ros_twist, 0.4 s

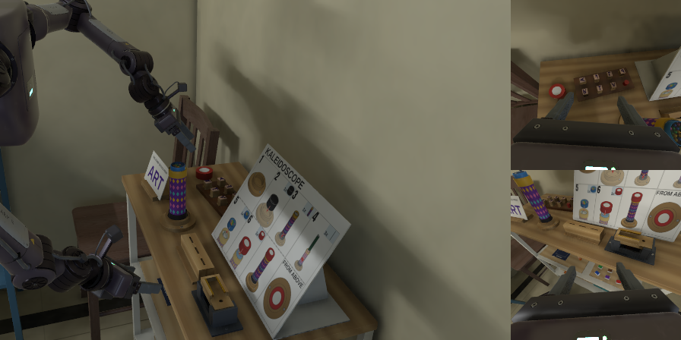R 349 -271 92, 65 50 -57, 60 -80 0, 76. L 520 239 189, 62 -5 -78, -8 -100 0, 82. Base. Camera 321 -1209 818, 24 87 -44, 97 -24 6

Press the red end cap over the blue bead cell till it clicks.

right_twist: {linear: {x: 0.000, y: 0.000, z: 0.000}, angular: {x: 0.00, y: 0.00, z: 0.00}}
right_gripper: {position: 0.076}
left_twist: {linear: {x: 0.072, y: 0.197, z: -0.116}, angular: {x: 0.00, y: 0.04, z: 0.31}}
left_gripper: {position: 0.082}
cmd_vel: {linear: {x: 0.000, y: 0.000}, angular: {z: 0.000}}
